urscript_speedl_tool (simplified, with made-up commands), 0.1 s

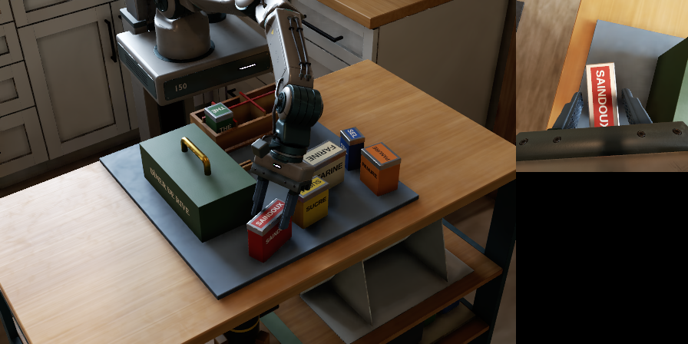R -5 925 1074, -27 90 -35, -79 0 61, 55. Base. Camera 1015, -2 60 80, 100 3 0

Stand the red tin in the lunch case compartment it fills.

speedl(in_tool([0.001, -0.003, -0.004, 0.00, 0.00, 0.00]), a=5)
rq_move(194)
set_base([0.000, 0.000, 0.00])
